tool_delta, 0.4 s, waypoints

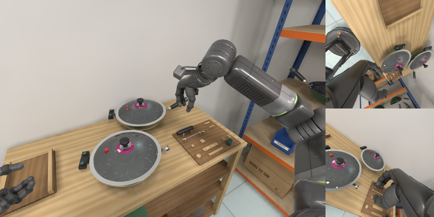R 82 308 491, 0 100 0, -42 0 91, 26, tips 15 26 124, 24 67 125, 6 68 125, -10 40 66, -21 39 60. L -341 351 238, 72 0 70, 0 -100 0, 44, tips 15 -18 124, 24 -76 125, 7 -76 125, -10 -40 66, -22 -39 60. Base. Head -30 33. Camera 658, 0 55 84, 100 0 0

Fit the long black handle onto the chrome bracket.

R498500500500500500501t500500500i500500500m500500499r500500499l500500500 L500501502500500500499t500500500i500500500m500500500r500500500l500500500 B504438465
